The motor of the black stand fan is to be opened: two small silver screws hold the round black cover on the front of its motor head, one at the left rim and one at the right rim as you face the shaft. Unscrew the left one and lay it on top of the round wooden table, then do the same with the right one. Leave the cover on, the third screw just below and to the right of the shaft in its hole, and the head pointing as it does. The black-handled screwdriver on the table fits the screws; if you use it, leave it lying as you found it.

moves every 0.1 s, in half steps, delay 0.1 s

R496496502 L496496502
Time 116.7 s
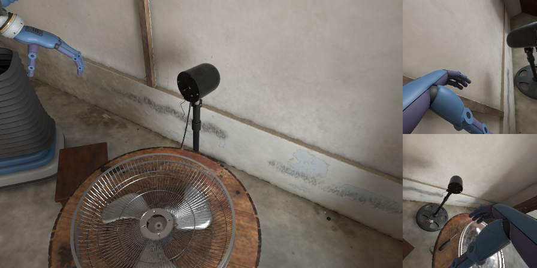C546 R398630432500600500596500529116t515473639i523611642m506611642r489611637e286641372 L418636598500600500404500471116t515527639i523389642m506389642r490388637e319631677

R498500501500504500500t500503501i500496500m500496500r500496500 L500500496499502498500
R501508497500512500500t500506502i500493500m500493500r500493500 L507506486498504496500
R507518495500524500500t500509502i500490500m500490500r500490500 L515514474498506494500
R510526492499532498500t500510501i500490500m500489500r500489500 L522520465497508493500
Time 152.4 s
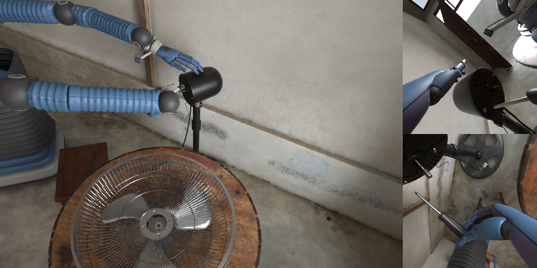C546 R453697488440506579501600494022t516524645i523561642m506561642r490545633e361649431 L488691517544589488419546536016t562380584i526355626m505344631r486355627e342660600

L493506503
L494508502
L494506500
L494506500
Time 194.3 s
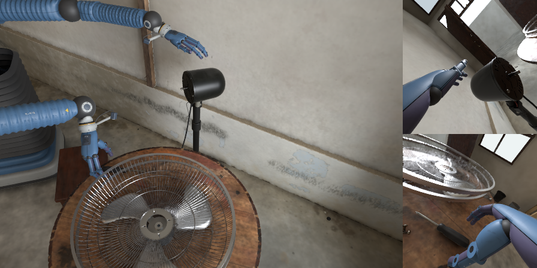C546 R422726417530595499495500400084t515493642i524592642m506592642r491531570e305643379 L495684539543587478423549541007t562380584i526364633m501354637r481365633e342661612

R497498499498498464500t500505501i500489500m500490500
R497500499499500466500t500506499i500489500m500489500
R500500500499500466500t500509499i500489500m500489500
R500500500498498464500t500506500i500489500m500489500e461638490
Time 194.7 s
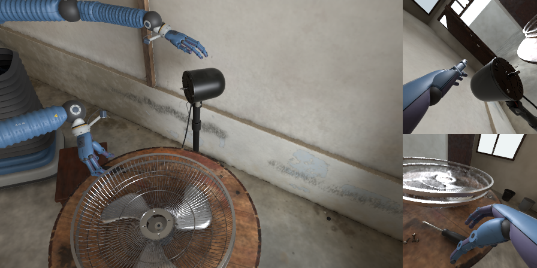C546 R424725417553585498496501400065t515498643i524578642m506578642r491531570e296665373 L495684539543587478423549541007t562380584i526364633m501354637r481365633e343661612

R497504497497498467500t500507501i500495500m500495500
R496510495498500468500t500509501i500495500m500495500
R497516499498500475500t500510501m500497500
R498526501498500486500t500502501i500498500m500498500
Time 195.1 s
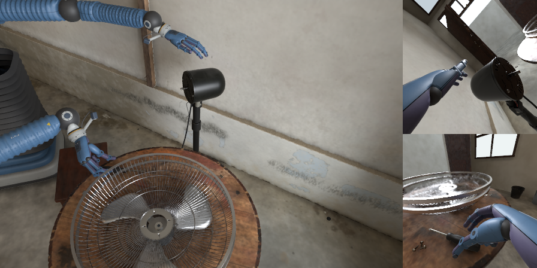C546 R425727416571570498497500400047t515508644i524569642m506570642r491531570e288691371 L495684539543587478423549541007t562380584i526364633m501354637r481365633e343661612

R497524499500500494500t500510501i499493498m500494498r500500498 L494496502
R497512499t500502500i500499500m500499500r501500500
Rt500503499r500500501
Rt500500499m500503501 L492494501
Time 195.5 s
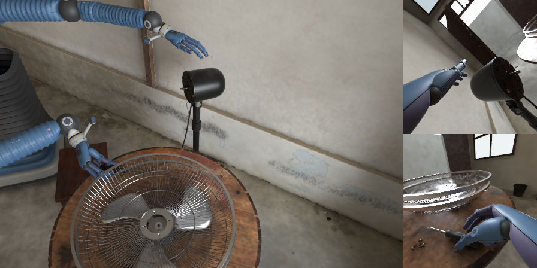C546 R425731416574567498497500400036t515515645i523565642m506566641r492531570e285696372 L495684539543587478423549541007t562380584i526364633m501354637r481365633e343661612

Rt500501500
Ri500501500
Rt499501500i500499500m500499500
Rt499505500i500495500m500495500
hold
Rt500505500i500495500m500495500
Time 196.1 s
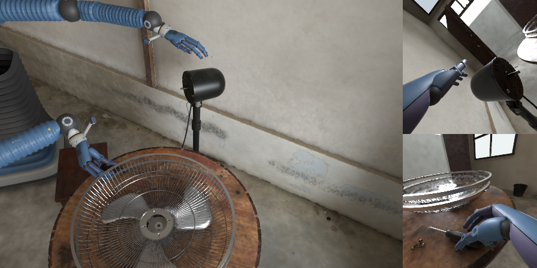C546 R425731416574567498497500400034t515517644i524566642m506566642r491531571e286695372 L495684539543587478423549541007t562380584i526364633m501354637r481365633e343661612

Rt500505500i500495500m500495500
Rt500505500i500495500m500495500
Rt500505500i500495500m500495500
Rt501500500i500495500m500500499
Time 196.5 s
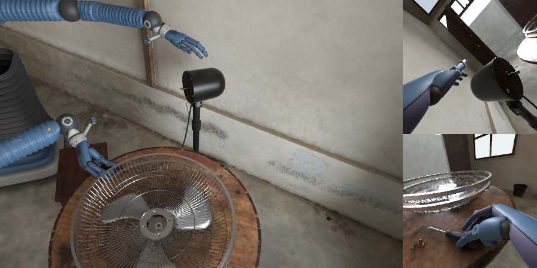C546 R425731416574567498497500400022t515523644i524559642m506560642r491531571e286695372 L495684539543587478423549541007t562380584i526364633m501354637r481365633e343661612

Rt500499500i500495500m500500499
Ri500495500
Ri500495500
Rt500501500i500499500
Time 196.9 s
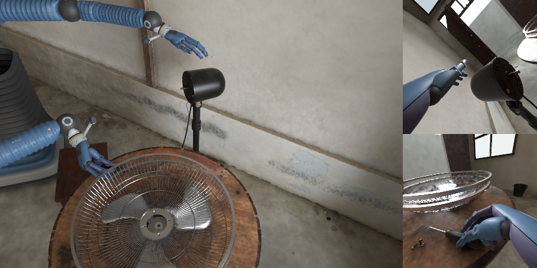C546 R425731416574567498497500400019t515522644i524553642m506560642r491531571e286695372 L495684539543587478423549541007t562380584i526364633m501354637r481365633e343661612

Rt500507500i499498498m500498499r500500498
Rt501510500i499498498m500497499r500500496
Ri499497498m500496499
Rt501510500i499495498m500495498r500500496
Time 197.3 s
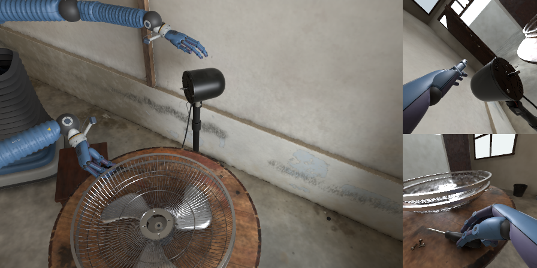C546 R425731416574567498497500400017t515524644i524552642m506560642r491531569e286695372 L495684539543587478423549541007t562380584i526364633m501354637r481365633e343661612

Rt501511500i499494498m500494498r500501496
hold
Rt501513500i499493498m499493498r500501497
Rr500501497
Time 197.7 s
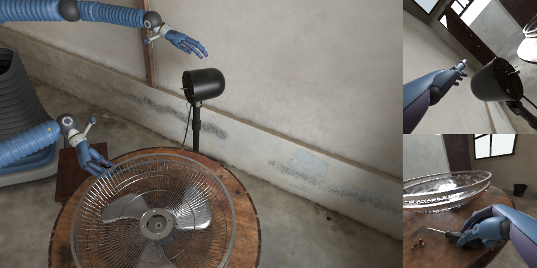C546 R425731416574567498497500400015t515525644i524551642m507559642r491532564e286695372 L495684539543587478423549541007t562380584i526364633m501354637r481365633e343661612

R496498500t501514500r500501497
Rt501516500m500492497r500501497
R498500501t501517499i498494497r500501497
R498502501t501518499m500491496r500501498
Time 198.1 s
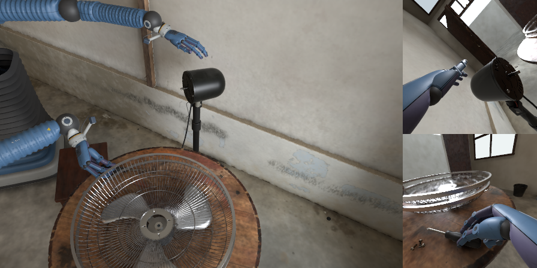C546 R425731416574567498497500400014t515526645i524550642m506559642r491534560e285696372 L495684539543587478423549541007t562380584i526364633m501354637r481365633e343661612

Rr500502498
hold
hold
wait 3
R497496499500500500500
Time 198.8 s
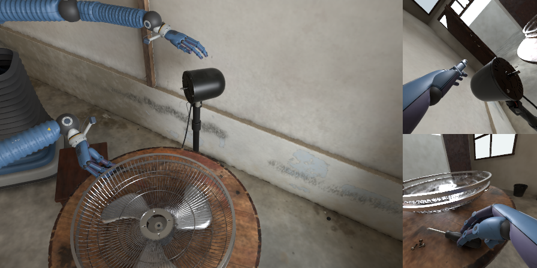C546 R425731416574567498497500400013t515526644i524550641m506559642r491536557e286696372 L495684539543587478423549541007t562380584i526364633m501354637r481365633e343661612

hold
hold
L494494502
R497494499
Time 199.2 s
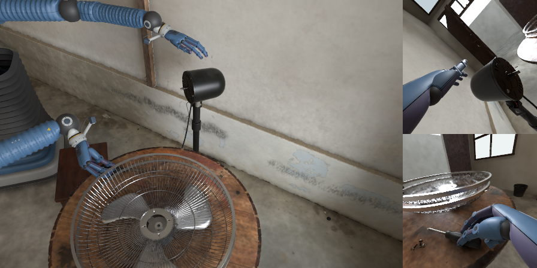C546 R425731416574567498497500400013t515526644i524550641m506558642r491536557e285696372 L495684539543587478423549541007t562380584i526364633m501354637r481365633e343661612

hold
R496496502
R496496502
R497494499
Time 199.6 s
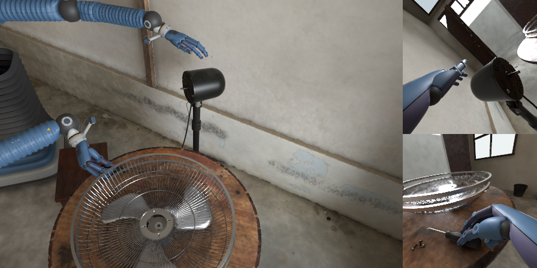C546 R425731416574567498497500400012t515527644i524550641m506558642r491536557e285696372 L495684539543587478423549541007t562380584i526364633m501354637r481365633e343661612

Ri498493498m499490496
hold
hold
hold
Rt500517499m500491496
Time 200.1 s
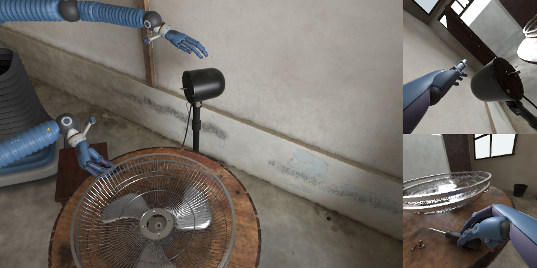C546 R425730416574567498497500400011t515527644i523549642m506557642r491536557e285696372 L495684539543587478423549541007t562380584i526364633m501354637r481365633e343661612

Rt500508500i500497499m500496498
Rt500499500i500501500m499500500
Rm500501500
Rt500499500
Rt500499500i500502500m500501500
Rt500498500i500503500m500502500
Rt500494500i500507500m500506500r500499501
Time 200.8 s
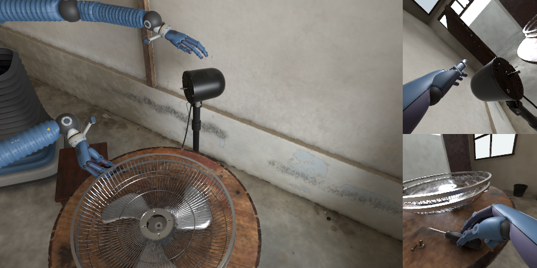C546 R425730416574567498497500400015t515525644i523551642m506559642r491536557e285696372 L495684539543587478423549541007t562380584i526364633m501354637r481365633e343661612

Rt499490500i500513500m500508500r500498506
Rt499492500
Rt500497500m500502500r500498507
Rt500501500m501499500r500498506
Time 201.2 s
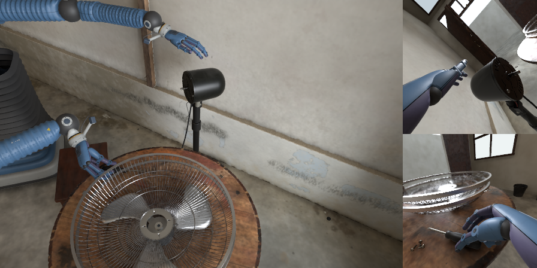C546 R425731416574567498497500400034t515516644i523563642m506567642r491534563e285696372 L495684539543587478423549541007t562380584i526364633m501354637r481365633e343661612

Ri500501500m501498500r500498506
Rr500499504
Rm500499500
Rr500500501
hold
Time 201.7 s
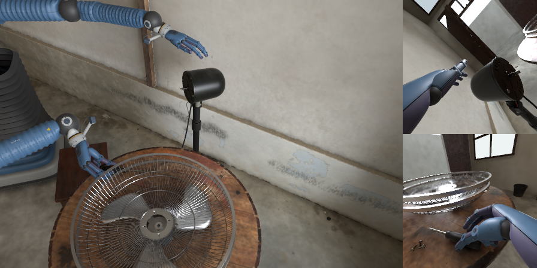C546 R425731416574567498497500400033t515517644i523565642m507565642r491532570e285696372 L495684539543587478423549541007t562380584i526364633m501354637r481365633e343661612

R496500502
R497506503
R496508502
R498504501
R496502502
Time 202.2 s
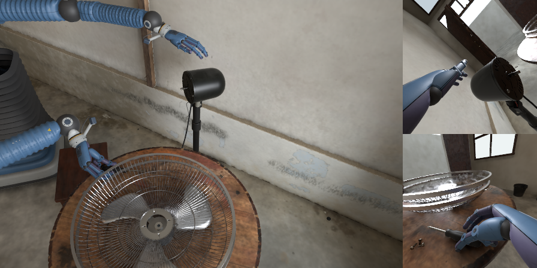C546 R425732416574567498497500400033t515517644i523565642m506565642r491532570e285696372 L495684539543587478423549541007t562380584i526364633m501354637r481365633e343661612

hold
hold
R497498499i500501500
Rt500504500i500497500m499496500
Rt500505500i500496500m499495500
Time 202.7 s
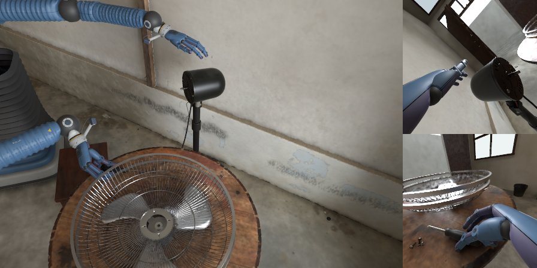C546 R425733416574567498497499400033t515517644i523565642m507565642r491532570e285696372 L495684539543587478423549541007t562380584i526364633m501354637r481365633e343661612

Rt500505500
Rt500505500i500496500m500495500
Rt500505500i500496500m500495500
Rt500499500m500500501
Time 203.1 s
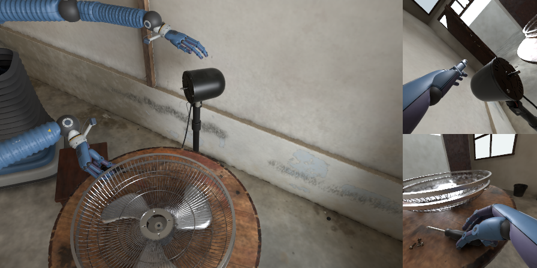C546 R425733416574567498497499400024t515522644i523561642m506562642r491532570e285696372 L495684539543587478423549541007t562380584i526364633m501354637r481365633e343661612

Rt500499500i500496500m500501500
Rt500501500i500501500m500499499
Rt500509500i500499499m499496498r500500499
Rt501516500i499496498m499493498r500500496
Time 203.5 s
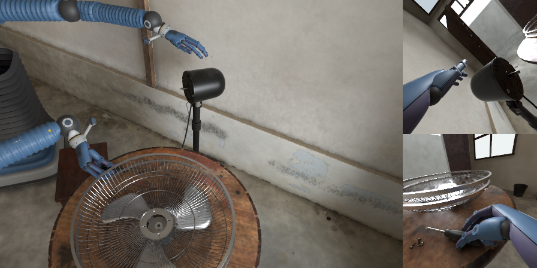C546 R425733416574567498497499400023t515521644i523558642m507562642r491532570e285696372 L495684539543587478423549541007t562380584i526364633m501354637r481365633e343661612

Rt501520500i499492498m499490497
Rt501518500i499492498r500500496
Ri499492497m500489496r500501496
hold
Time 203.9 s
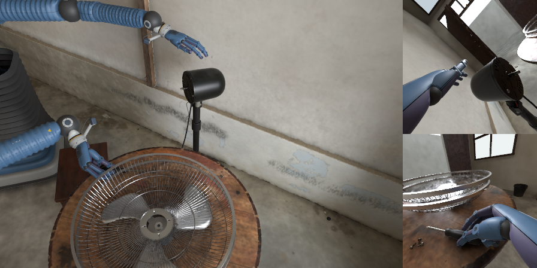C546 R425732416574567498497499400019t515525645i524558642m506562642r491532566e285696372 L495684539543587478423549541007t562380584i526364633m501354637r481365633e343661612

Rr500501497
Rr500501497
hold
Rr500501497
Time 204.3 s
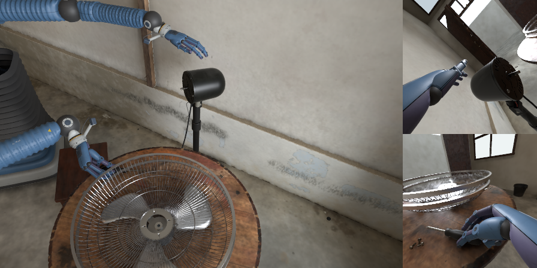C546 R425733416574567498497500400019t515525645i524557641m507561642r491533562e285696372 L495684539543587478423549541007t562380584i526364633m501354637r481365633e343661612

hold
Rr500501498
hold
Rm499490497r500502499
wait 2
R496490502
R496482502e506488500
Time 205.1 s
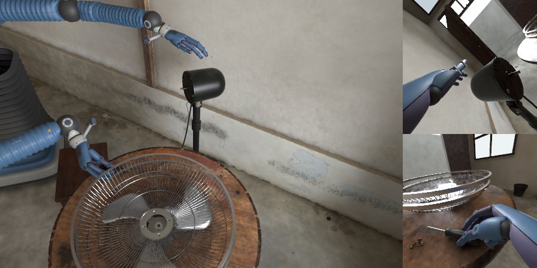C546 R425733416574567498497500400019t515525645i524557641m507561642r491536558e285696372 L495684539543587478423549541007t562380584i526364633m501354637r481365633e343661612

R497466503t501514499i499494498m500492496e508482499
R495454509t501511500i499496499m500493497
R492444516
R489444522t501514500i499495499m499492497
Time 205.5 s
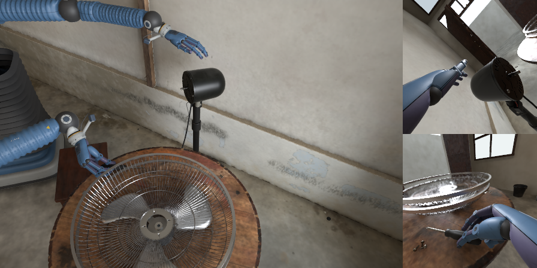C546 R425727417574567498497500400019t515525645i524557641m507561642r491536558e286695372 L495684539543587478423549541007t562380584i526364633m501354637r481365633e343661612

R493462516t501516499i499494498
Rt501518499m500491496
R496496502
hold
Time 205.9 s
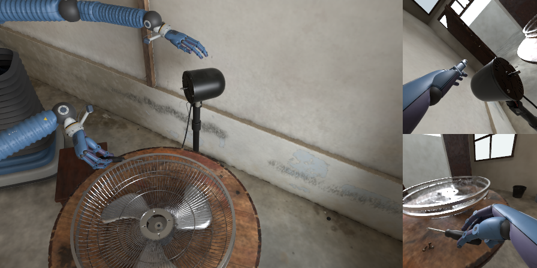C546 R424720420574567498497500400019t515525644i524557642m506561642r491536558e287693372 L495684539543587478423549541007t562380584i526364633m501354637r481365633e343661612

hold
hold
hold
Re503508503
Re504532509
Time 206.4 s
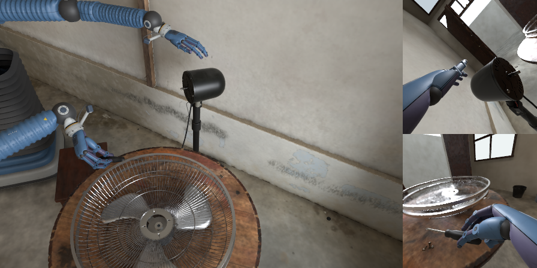C546 R424720420574567498497500400019t515525644i524557642m507561642r491536558e287693372 L495684539543587478423549541007t562380584i526364633m501354637r481365633e343661612

Re501552513
R498494501e500562515
Re501566519
Re503568523
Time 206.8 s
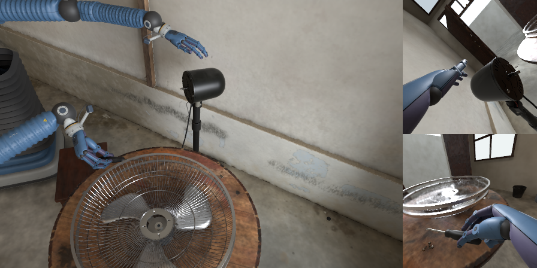C546 R424720420574567498497500400019t515525644i524557642m507561642r491536558e287703374 L495684539543587478423549541007t562380584i526364633m501354637r481365633e343661612

Re502570525
Re503572529
Re502572532
R499494503e505566533
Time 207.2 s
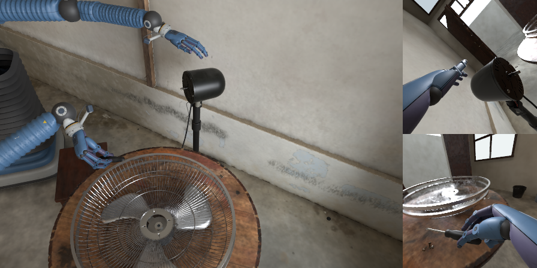C546 R424720420574567498497500400019t515525644i524557642m507561642r491536558e287717379 L495684539543587478423549541007t562380584i526364633m501354637r481365633e343661612

R504480516504492498500e507540523
R513464531507482497500e511514511
R523442551511470495500e519498505
R529430566517462495500e526492506
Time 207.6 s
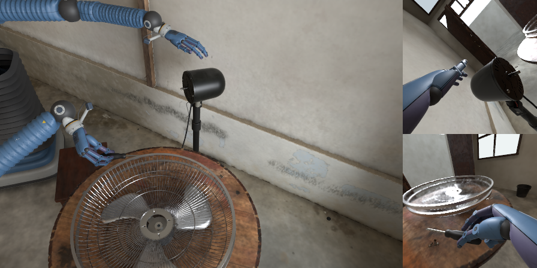C546 R425717423574567504504503400019t515525644i524557642m507561642r491536558e288725383 L495684539543587478423549541007t562380584i526364633m501354637r481365633e342661612

R529426577523460497500e534492510
R528430584526464500500e544486512
R522448590535476505500e552462505
R515464595541490511500t503517499m499490496e558472515
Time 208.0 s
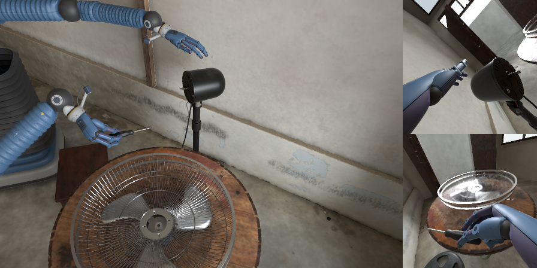C546 R432704440570563533530517406019t515525644i524557642m507561642r491536558e296722384 L495684539543587478423549541007t562380584i526364633m501354637r481365633e342661612

R511476599546498518500e571512542
R510478608550500521500e578530559
R510482613552500522500e577536566
R510478608552500522500t501516500i498493497
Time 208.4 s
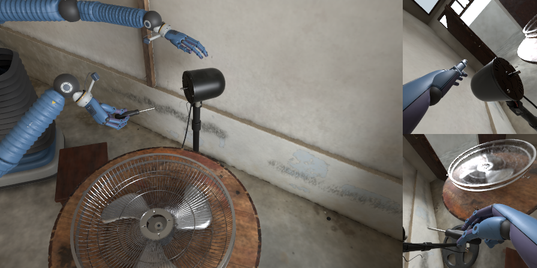C546 R435699463562555555529549418018t516526644i524557642m506561642r491536558e310721391 L495684539543587478423548541007t562380584i526364633m501354637r481365633e343661612

R513484594552500522500
R519492577552500522500
R523498555553500524500 L494496500
R525502544555500523500
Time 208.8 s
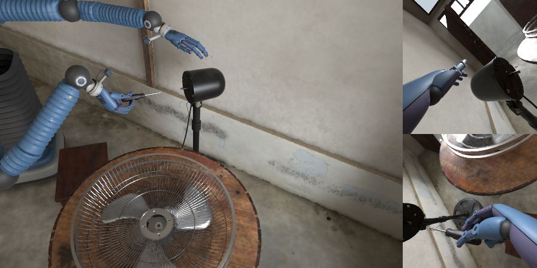C546 R438695483555540573518580443018t516526645i523557642m506561642r491536558e324731407 L495684539543587478423549541007t562380584i526364633m501354637r481365633e343661612

R525504539554500521500
R523504540552500522500
R525504539553500524500t500516499i499493498 L493494503
R525504539555502523500
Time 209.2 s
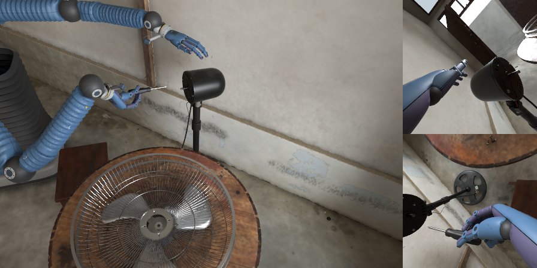C546 R444696493550517585502598479018t516526645i523557642m506561642r491536558e330743423 L495684539543587478423549541007t562380584i526364633m501354637r481365633e343661612

R526506537554502521500
R527506530552502522500
R529504523550500523500
R528502516548500521500
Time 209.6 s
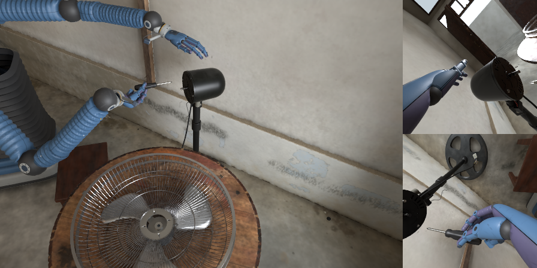C546 R450697501551491586486597519019t515525644i523557642m506561642r491536558e332753439 L495684539543587478423549541007t562380584i526364633m501354637r481365633e343661612

R525502513542502517500
R519502514534502514500
R513500510526500511500
R509498507520500507500
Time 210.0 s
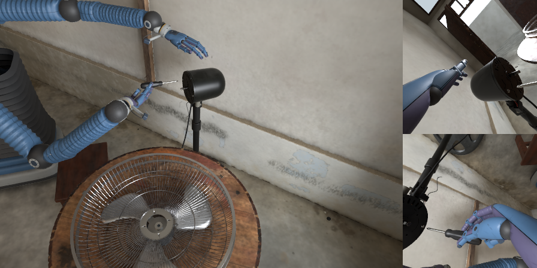C546 R456697503554472580473584547019t515525644i523557642m506561642r491536558e333759452 L495684539543587478423549541007t562380584i526364633m501354637r481365633e343661612

R506496504
R502496504503502501500
hold
R496496502500500500500
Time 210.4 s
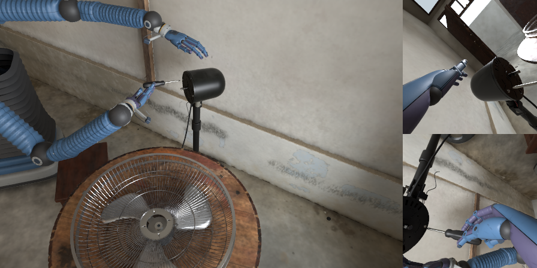C546 R458697504555467577471578555019t515525644i523557642m506561642r491536558e333761456 L495684539543587478423549541007t562380584i526364633m501354637r481365633e343661612

hold
R499496503
R502498506
R506500508
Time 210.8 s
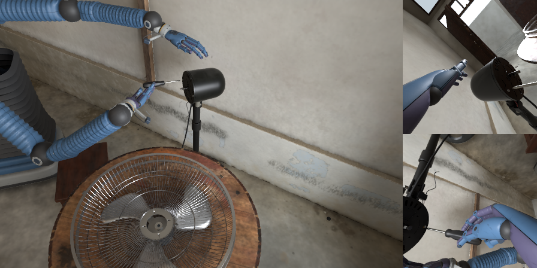C546 R457697504555467577471578555019t515525644i523557642m506561642r491536558e333761456 L495684539543587478423549541007t562380584i526364633m501354637r481365633e343661612

R506500508
R504496505
R501496502
hold
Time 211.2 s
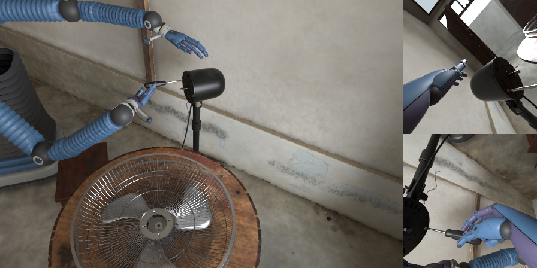C546 R459698505555467577471578555019t515525644i523557642m506561642r491536558e334760457 L495684539543587478423549541007t562380584i526364633m501354637r481365633e343661612

hold
hold
L489504505495502504500
Rt500516499 L482514509489504509500
L476526514480508515500e503532507
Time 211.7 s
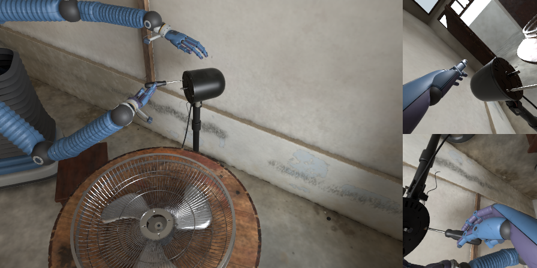C546 R459698505555467577471578555019t515525644i523557642m506561642r491536558e334760457 L494685539542588477422548541007t562380584i526364633m501354637r481365633e343662612

L472532516475510519500e502534510
L470534517474512521500e500536504
L471538514474512521500e500538496
R498494501 L478534505478508515500e504528483
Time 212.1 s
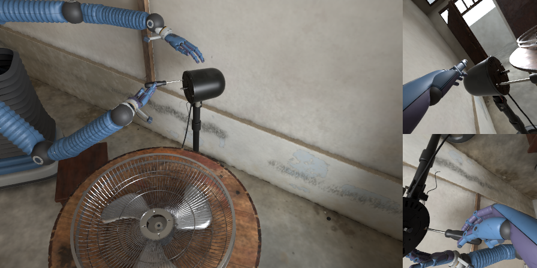C546 R459698505555467577471578555018t514525644i523557642m506561642r491536558e334760457 L489692541529587461419544539007t562380584i526364633m501354637r481365633e343668619

L488528496485506511500e499520466
L494518490e502514452
L496514491
L496502495
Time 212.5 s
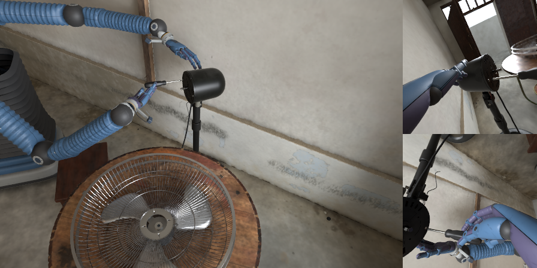C546 R459698505555467577470578555018t514525644i523557642m506561642r491536558e334761457 L487700540519584450417541538007t562380584i526364633m501354637r481365633e343672618

L493496499
hold
hold
hold
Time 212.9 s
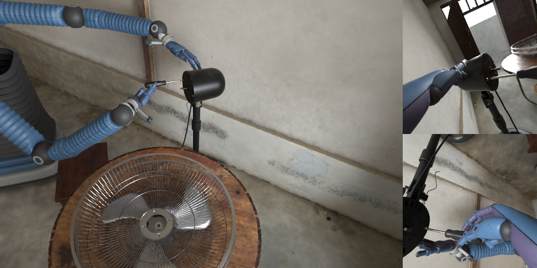C546 R459698505555467577471578555018t514525644i523557642m506561642r491536558e334760457 L487701539519584450417541538007t562380584i526364633m501354637r481365633e343672617

L494494502
hold
R497496503
hold
R500498504
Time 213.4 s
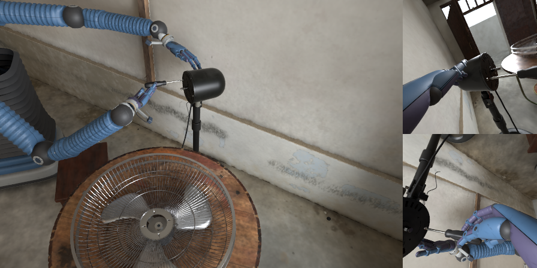C546 R459698505555467577471578555018t514525644i523557642m506561642r491536558e334760457 L487701539519584450417541538007t562380584i526364633m501354637r481365633e343672616

R503496503
hold
R501494502
hold
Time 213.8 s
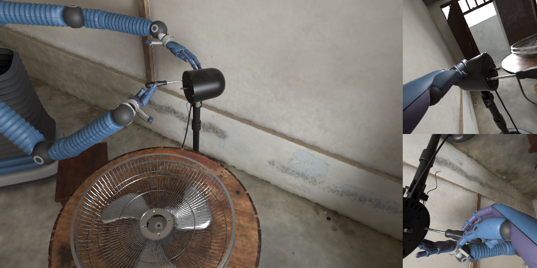C546 R460698506555467577471578555018t514525644i523557642m506561642r491536558e334760457 L487701539519584450417541538007t562380584i526364633m501354637r481365633e343672616

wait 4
R499496503
hold
R499494503492500497500
R500490500479500491500
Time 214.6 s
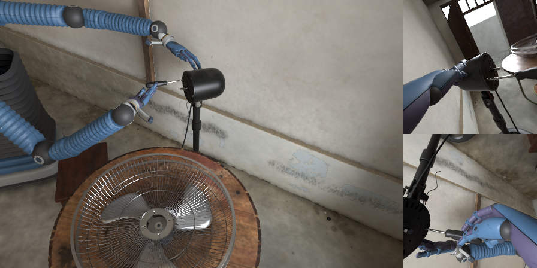C546 R460699506555467577471578555018t514525644i523557642m506561642r491536558e335760458 L487701540519584450417541538007t562380584i526364633m501354637r481365633e343672616

R499488498468500485500
R501490497465498484500
R501490497463498485500
R500490500463500485500 L494496500
